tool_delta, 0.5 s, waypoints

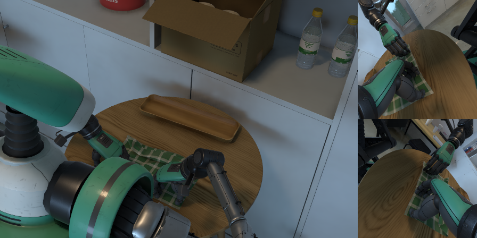R 6 1067 872, 0 100 1, -89 0 45, 46, tips 15 16 124, 21 77 125, 4 77 125, -12 78 122, -28 80 109. L -168 1067 955, 0 100 0, -89 0 45, 46, tips 14 -17 124, 21 -77 125, 4 -77 125, -13 -78 122, -27 -80 109. Base. Camera 1862, 2 66 75, 100 -3 0

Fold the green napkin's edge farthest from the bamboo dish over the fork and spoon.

R500504505500500500487t500508500i500492500m500492500r500492500l500494500 L499496504500500500488t501493500i500507500m500507500r500505500l500506500 B500500500
